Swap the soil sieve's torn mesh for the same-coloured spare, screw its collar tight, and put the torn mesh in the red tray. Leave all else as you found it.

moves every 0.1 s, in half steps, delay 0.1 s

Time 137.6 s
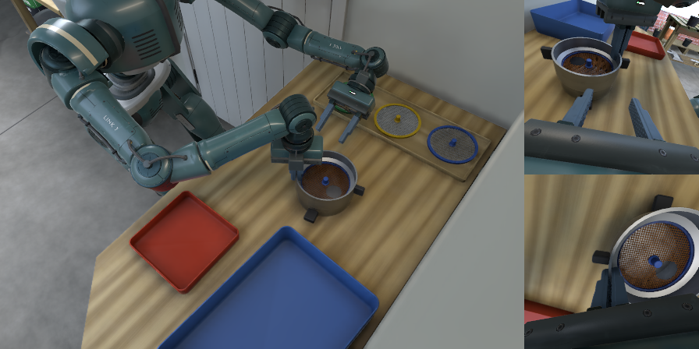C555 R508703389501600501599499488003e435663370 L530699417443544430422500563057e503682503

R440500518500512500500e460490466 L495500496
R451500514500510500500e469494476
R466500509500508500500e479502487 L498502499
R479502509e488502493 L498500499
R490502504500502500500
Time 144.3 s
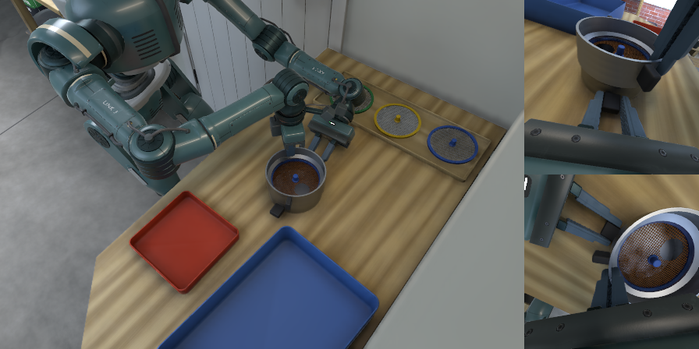C555 R505702407501600501519501402003e439650370 L519714406447543427419501559026e495691500

R490500498499486502500
hold
hold
R500500500500500500511
hold
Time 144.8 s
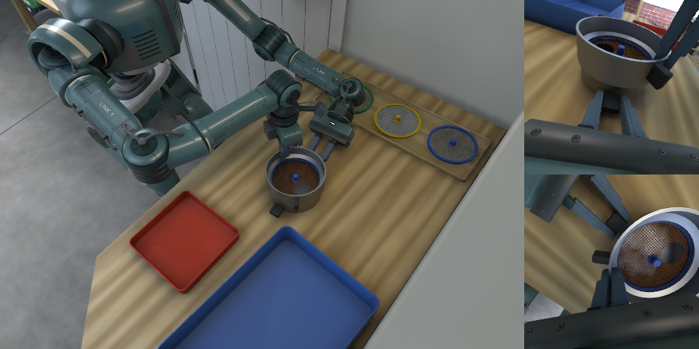C555 R502702407501600501533501406003e437650369 L519714406447543427419501559026e495691500

hold
hold
R500500500499500502508
R500494500
R500484500500502500500
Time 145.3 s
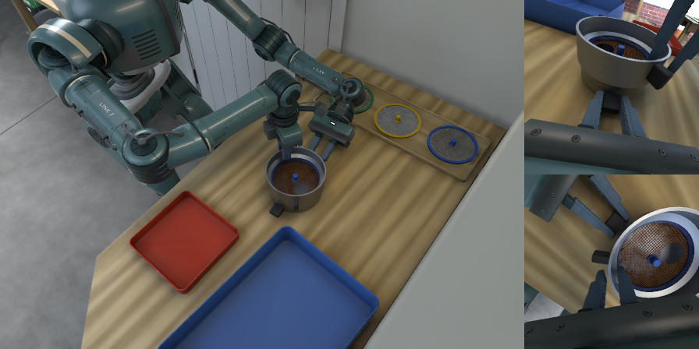C555 R502702407500600501533501406022e437650369 L519714406447543427419501559026e495691500

R500474500500512500500
R499470497500528500500
R499474497500552500500
R497480497498574499500
R496488498498592499500
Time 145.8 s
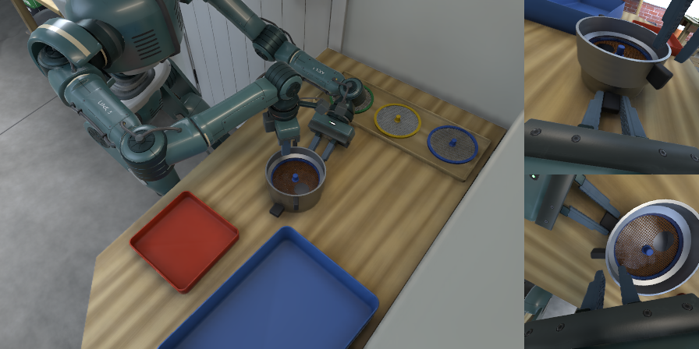C555 R502696407500600501513501401022e438647368 L519714406447543427419501559026e495691500

R496496498500606500500e498510499
R494500498501614498500
R495502496501614498500
R495500496500614500500
R494500498500614500500
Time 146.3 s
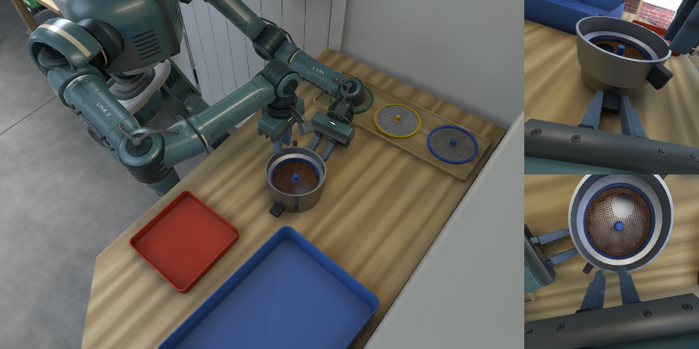C555 R501695406501600501426501432022e436648368 L519714406447543427419501559026e495691500

R494500498498614499500
R495500496500614500500
R497500497500614500500
R497500497500614500500
R494500498498614499500
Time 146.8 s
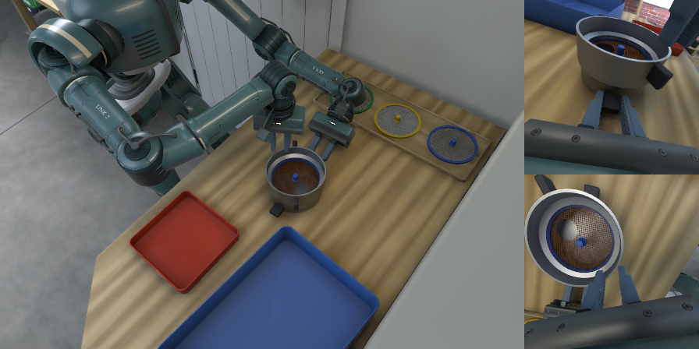C555 R499695405500600501405500530022e436650367 L519714406447543427419501559026e495691500

R494500498498614499500
R494500498501614498500
R494500498501614498500
R495500496500614500500
R497500497500614500500
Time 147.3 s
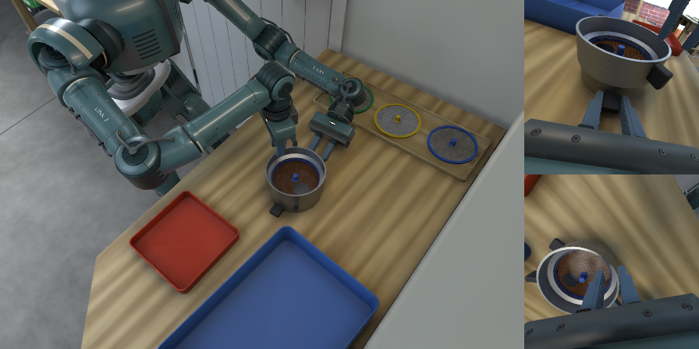C555 R498694404501600501478499598022e434652366 L519714406447543427419501559026e495691500

R497500497498614499500
R494500498498614499500
R494500498500614500500
R495500496500614500500
R495500496500614500500e494488493
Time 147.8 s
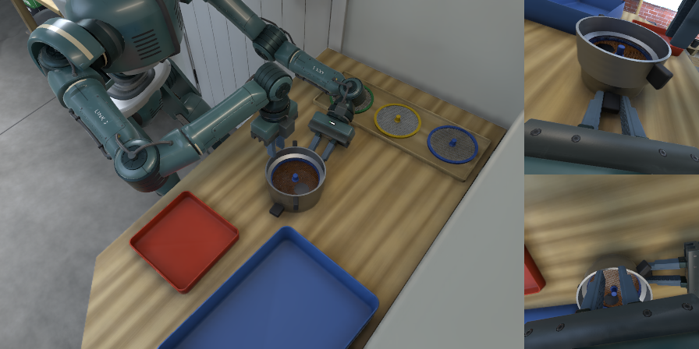C555 R497694403500600500574499568022e433654366 L519714406447543427419501559026e495691500

R494500498500614500500
R494500498500614500500
R496502498500610500500
R497508497498598499500
R496518498500580500500
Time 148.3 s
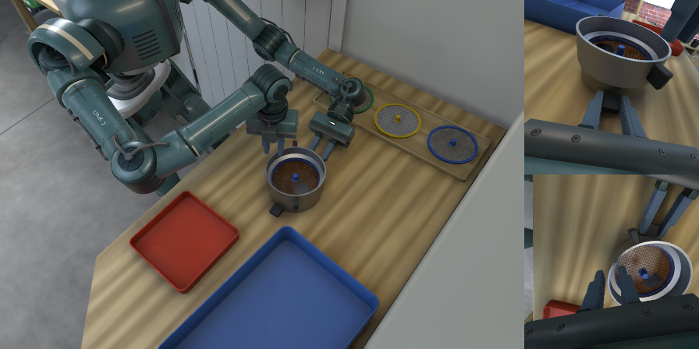C555 R495695403500600501596500471022e432653365 L519714406447544427419501559026e495691500

R498526499500554500500
R500530500500532500500
R500526500500514500500
R498518499500504500478
R500508500
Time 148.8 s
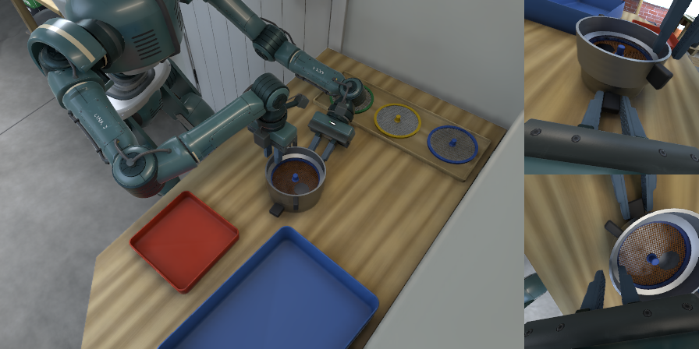C555 R495701402500600501573500432022e431657365 L519714406447544427419501559026e495691500

R500504500
hold
hold
hold
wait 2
R498500495500490500500
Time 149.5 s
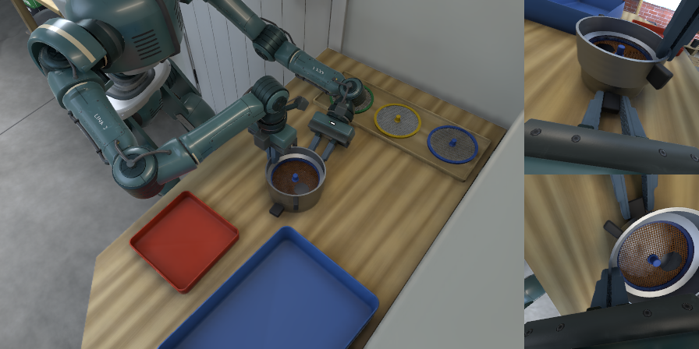C555 R495702402500600501573500432003e431658365 L519714406447544427419501559026e495691500

R492500488500478500500
R487500479500460500500
R485500470500444500500
R485500459500428500500
R488500451500418500500
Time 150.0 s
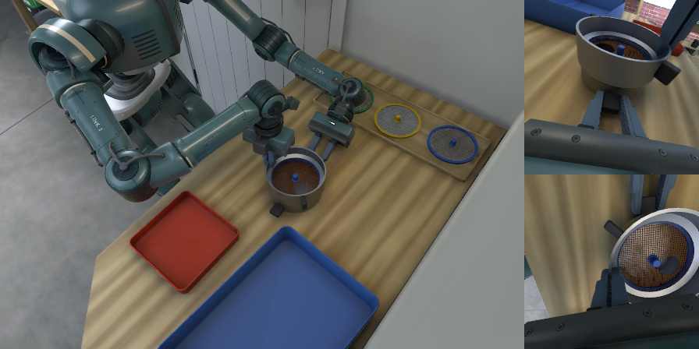C555 R492702398500600500589500455003e427657362 L519714406447544427419501559026e495691500

R495500446500412500500
R503500447500410500500
R513500449500410500500
R521502450499410502500
R528502455499410502500
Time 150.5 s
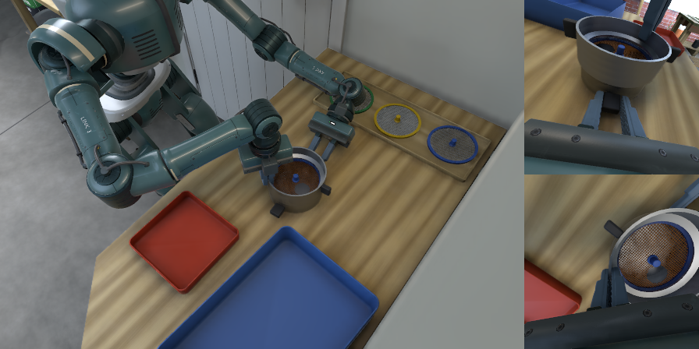C555 R491702385501600501595499532003e422654358 L519714406447544427419501559026e495691500

R534502460500412500500
R540502467500410500500
R546500474499410502500
R551500482499410502500
R552500489500410500500
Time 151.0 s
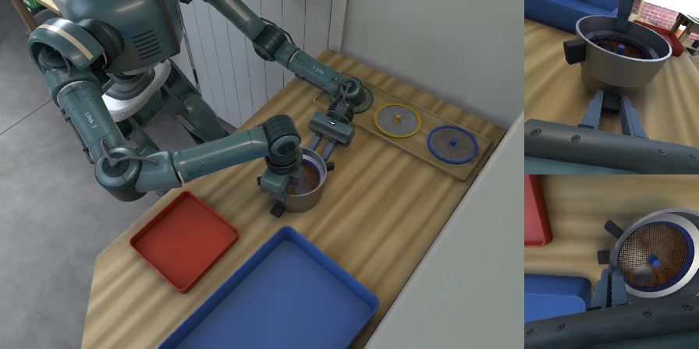C555 R500702375501600501548499588003e427652361 L519714406447544427419501559026e495691500

R552500500500410500500
R553500507499410502500
R551500517499410502500
R546500524500410500500
R541500530500410500500
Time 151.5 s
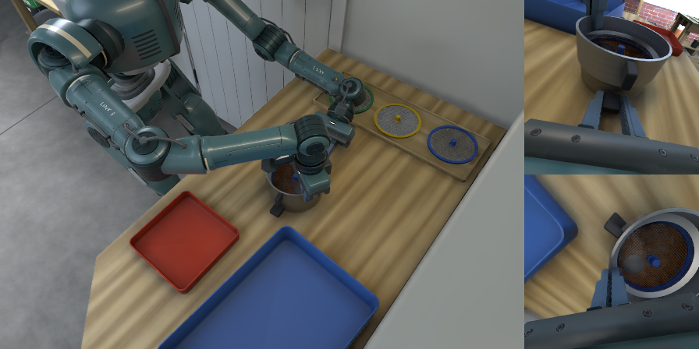C555 R515702375500600501460500592003e440649371 L519714406447543427419501559026e495691500

R538498538500410500500
R531498544500410500500
R524498547500410500500
R513498551499410502500
R506498552499410502500
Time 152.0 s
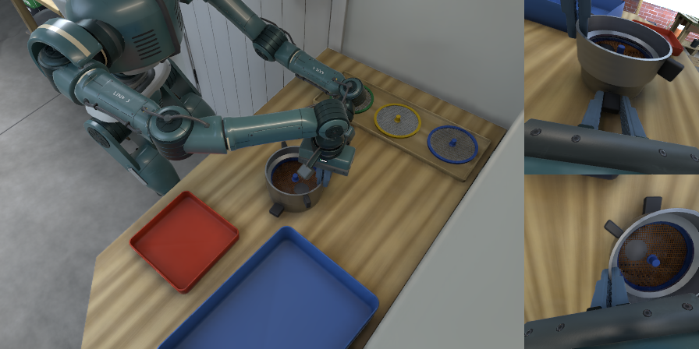C555 R524702383501600501409500541003e449648381 L519714406447544427420501559026e495691500

R497498553499410502500
R489498552500410500500
R480498548500410500500
R471498542499410502500
R465498537499410502500
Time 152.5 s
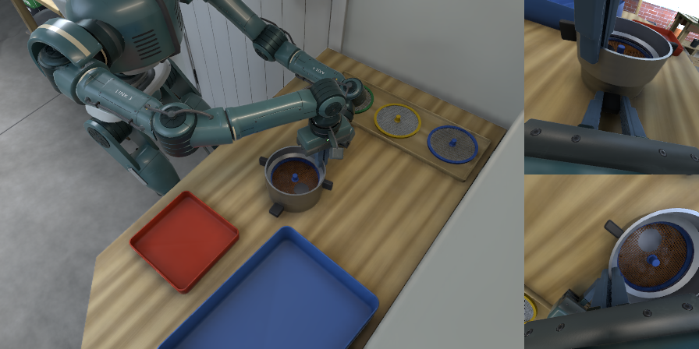C555 R523701399501600501412501453003e449648382 L519714406447544427420501560026e495691500

R459498530499410502500
R453500524499410502500
R450498516499412502500
R449498509499414502500
R450496501499418502500
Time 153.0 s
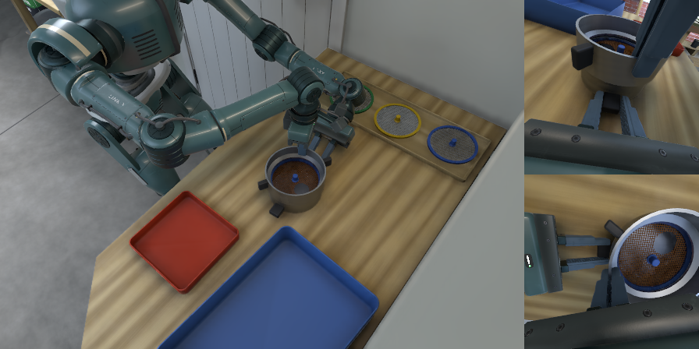C555 R512701407501600501475501403003e444648375 L519714406447544427419501559026e495691500

R458494497499432502500
R467492495499448502500
R480492496499468502500
R493492497499484502500
R498492499
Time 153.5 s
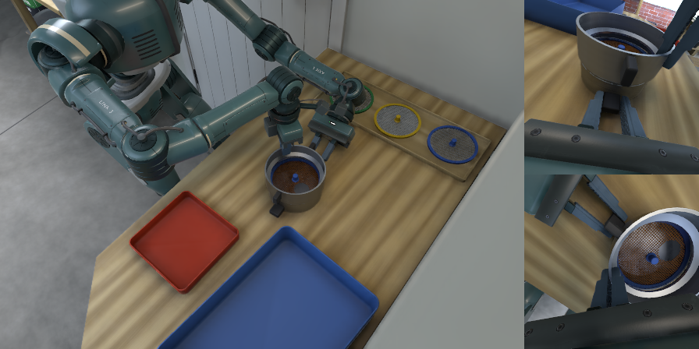C555 R502700407501600501531501405003e438647369 L519714406447544427419501559026e495691500

hold
R500498500
hold
L500500500500500500514
R500500500498500499500
hold
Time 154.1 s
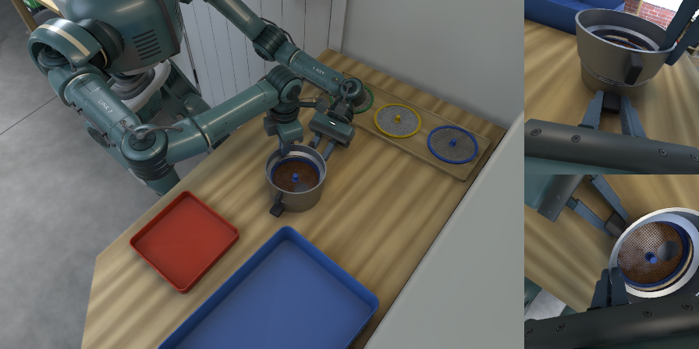C555 R502699407500600501533501406003e438647369 L519714406447543427419501559026e495691500

R500498500
L500498500500500500504
R500492500 L504496506
R500484500 L508490512
R501470498 L514480519
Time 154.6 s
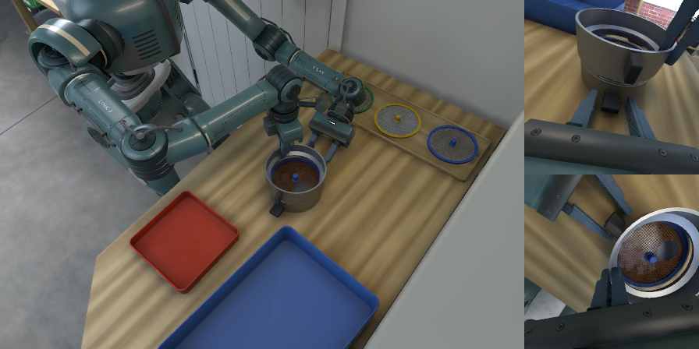C555 R502699407500600500533500406003e438646369 L519714406447544427419500559044e496691500

R500462496500502500500 L520468526
R499458482498508499500 L522450531e513492516
R498462469498514499500 L524438532500498500500
R498472449500522500500 L518434529503494499500
R498484434500528500500 L516436529506490500500
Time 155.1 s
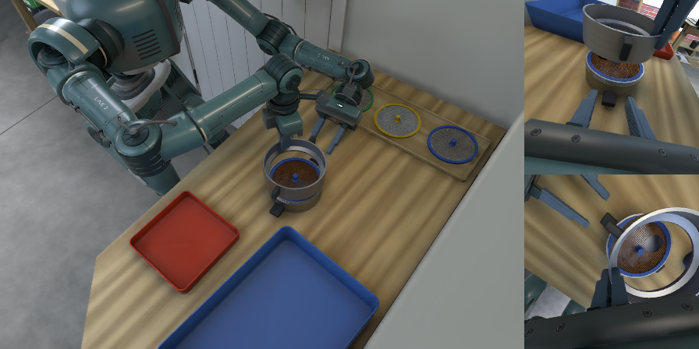C555 R502690403500600500528500404003e437642367 L524704413448544427419501559044e499689505

R498494423498532499500 L512450527510482502500
R498498417498534499500 L511466526513472501500
R497500414498536499500 L507482529515464500500
R497500414500536500500 L507492529515460500500e487526547
R496500416500538500500 L506498531517460501500
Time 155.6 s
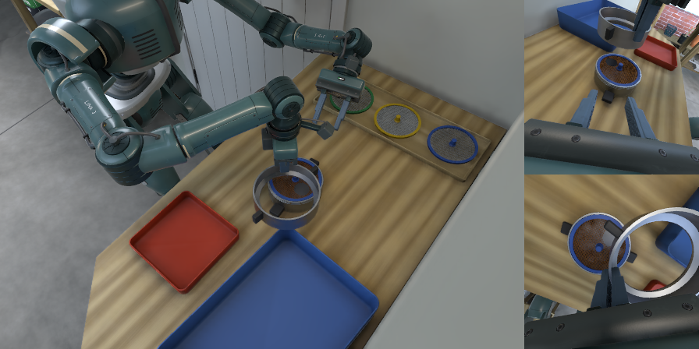C555 R501688383501600501499501400003e430641362 L527692421463551422409496540044e500691516

R496498416498536499500 L508498532517460501500
R496498416497536501500 L508498534519460501500
R497498414497536501500 L508498534519458501500
R496500416498536499500 L507498535517458501500
R496500416498536499500 L507498535517458501500e496504520
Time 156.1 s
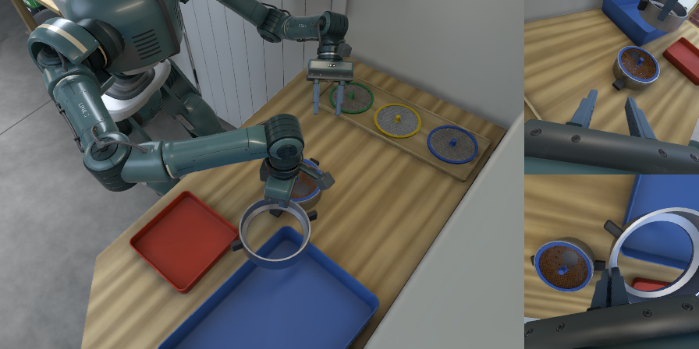C555 R500688360500600501465501406003e426641359 L530691429493564423400492502044e498694527

R497498419498534499500 L507498535520458500500e498500510
R497498425498532499500 L508498538520458500500e502496505
R497498440498526499500 L507498540519460501500
R499498456497520501500 L506498537517460501500
R500498474 L504496532515464500500
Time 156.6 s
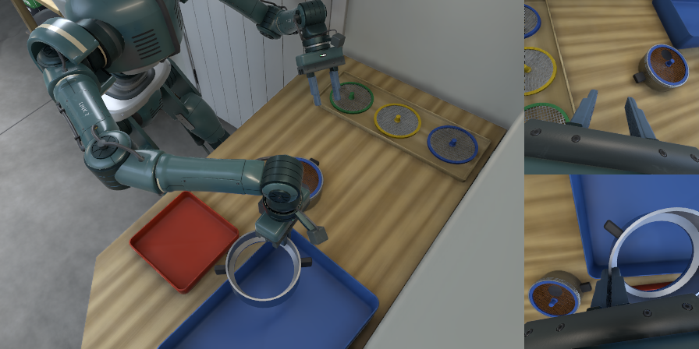C555 R499688341501600501440501420003e427640360 L531691438519574436406495467044e498694530

R500498489500504500500 L503496529514470502500
R500498496500502500500 L502498520511478500500
L502500512506486500500e508490501
Le509490504
L501500503
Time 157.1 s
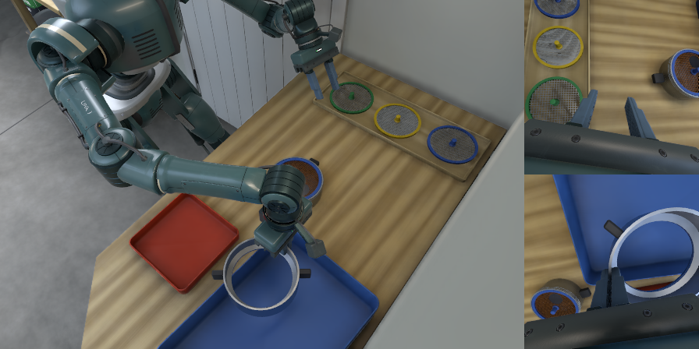C555 R499688336501600501435501424003e428640361 L532690446534581453419500441044e500692530

L499500502
hold
hold
hold
B500501496
B500502486
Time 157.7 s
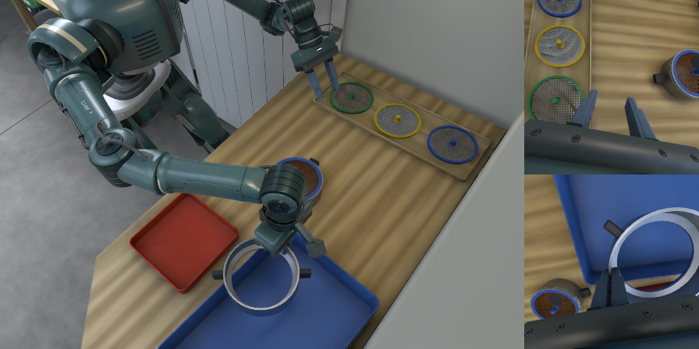C555 R499688336501600501435501424003e428640361 L532690446534582453419500441044e500692530

B500504471
B500506456
B500507443
B500508434
B500509429
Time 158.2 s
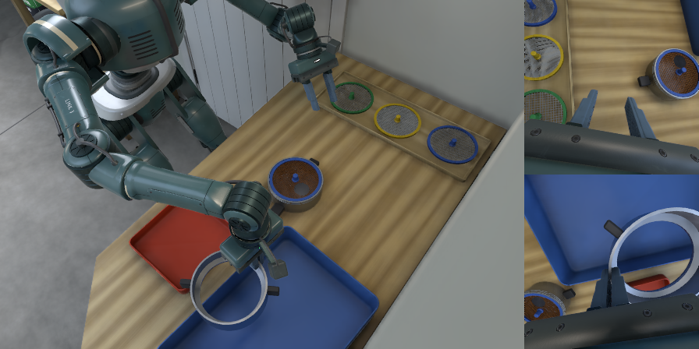C555 R485688329501600501427501431003e414640361 L529690435529582450414500449044e507692520

B500510428
B501509429
B501508434
R500500500 B500507443
R499498502499500502500 B500506456
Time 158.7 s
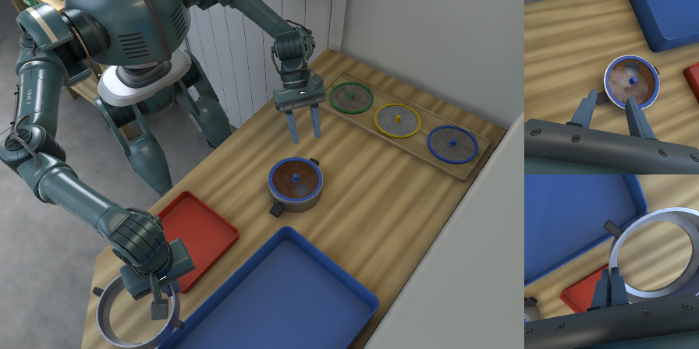C555 R441688316501600500411501454003e385640366 L514690405514582444403500475044e516692495

R501498503 B500504470
B500502485
hold
hold
hold
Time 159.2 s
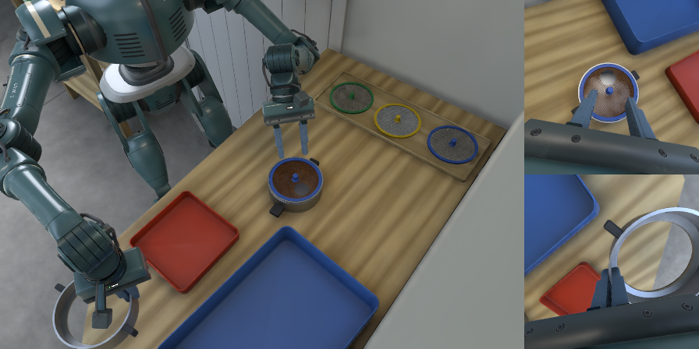C555 R426688315501600500407501463003e375640370 L506690397509582443401500485044e517692486

hold
L501504498500500500490
L500510494
L501518487
L501526481
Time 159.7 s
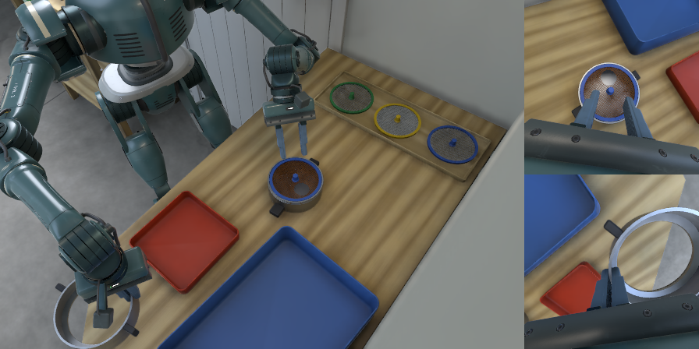C555 R426688315500600500407501463003e375640370 L507691396509582443401500485034e517692486

L504532480
L504534480
L503534482
L502530486
L499526491
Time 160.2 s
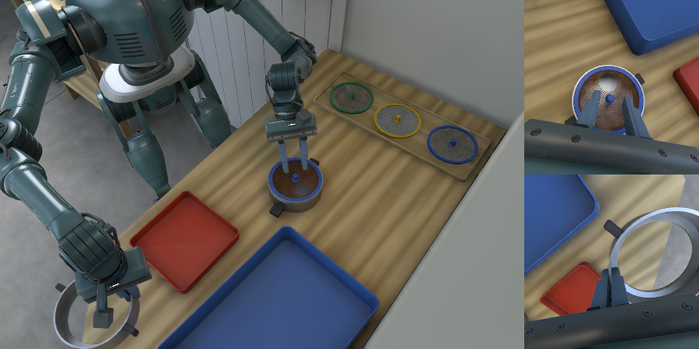C555 R426688315500600500407501463003e375640370 L508699391509582443401500485034e515694486

L500520494
L502514496501500498500
L501508498
hold
hold
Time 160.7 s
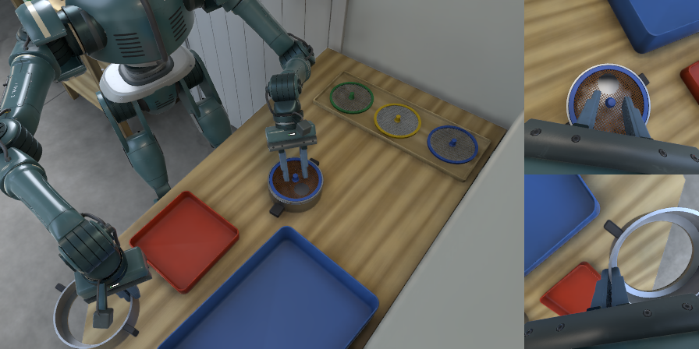C555 R426688315500600500407501463003e375640370 L508704389509582443401500485034e514695486

L500500500500500500474
hold
hold
hold
hold
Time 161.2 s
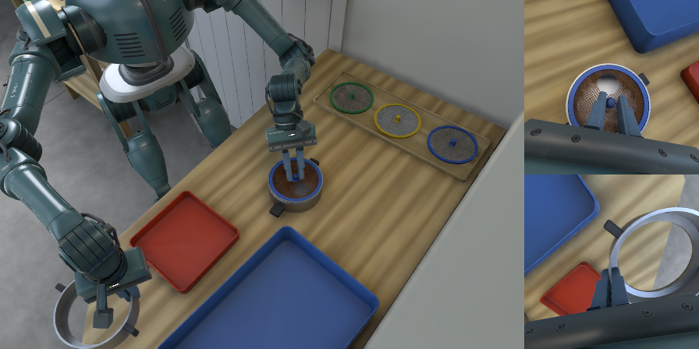C555 R426688315500600500407501463003e375640370 L508704389509582443401501485013e514695486

hold
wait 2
L500496500
L500492500
L500486500
L498480499
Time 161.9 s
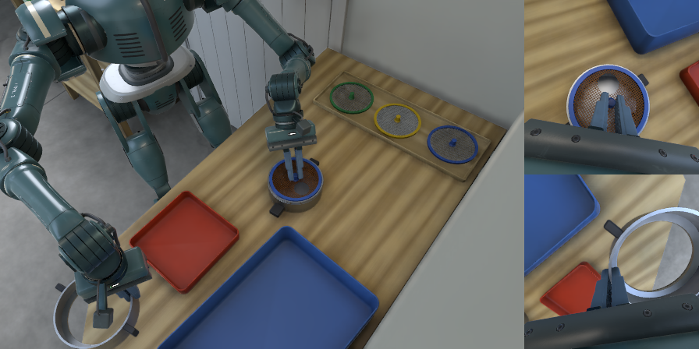C555 R426688315500600500407501463003e375640370 L508703389509582443401501485011e514695486

L487474495500502500500
L475470487499506502500
L454472476500510500500
L434480466500514500500
L418488457500518500500e467496445
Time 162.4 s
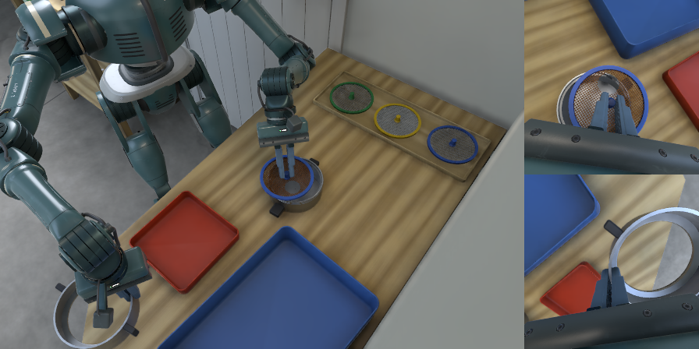C555 R426688315500600500407500463003e375640370 L500696385506582443400500490011e514692480

L407494452500520500500e459496442
L400498449500522500500e457494443
L400498449499522502500e456490445
L402500450499520502500e453488446
L404502451500520500500e452486449
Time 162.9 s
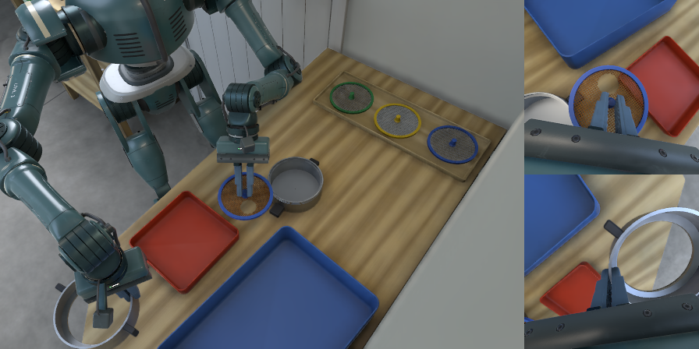C555 R426688315500600500407500463003e375640370 L478695374496582443400500507011e503690465

L407508452500520500500e452486454
L412514456500520500500e452488460
L418524459499518502500
L423528461497516501500e464486472
L436530466498514499500e480480476
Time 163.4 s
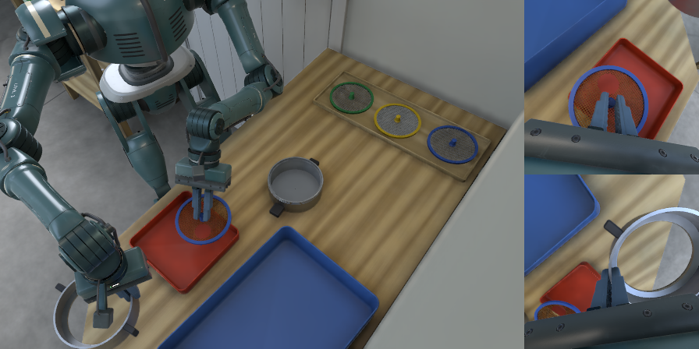C555 R426688315500600500407500463003e375640370 L451699360485582445404500526011e490687453

L448526474500512500500e480484481
L464520483499508502500e484490487
L476512490499506502500e492492492
L492506494e500494496
L498502499500500500500
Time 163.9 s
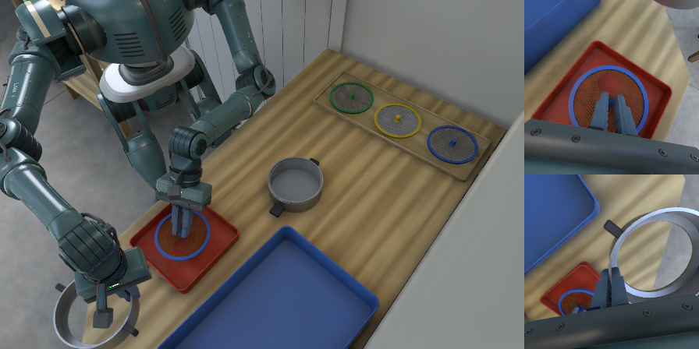C555 R426688315501600500407501463003e375640370 L440705355480582446406500535011e485683448

hold
hold
L500506500
L500514500
L500524500
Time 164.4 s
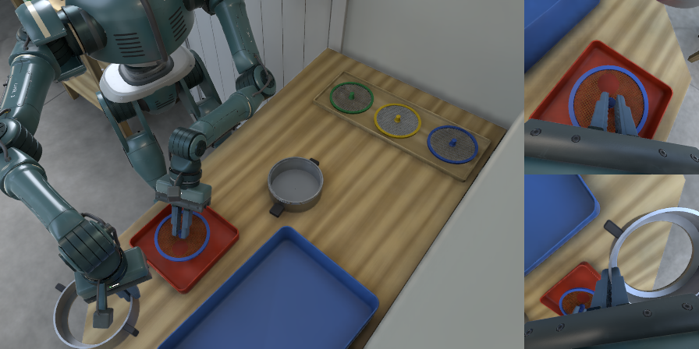C555 R426688315500600500407501463003e375640370 L440706355480582446406500534011e485683448

L502530501
L502526501
L500520500
hold
hold
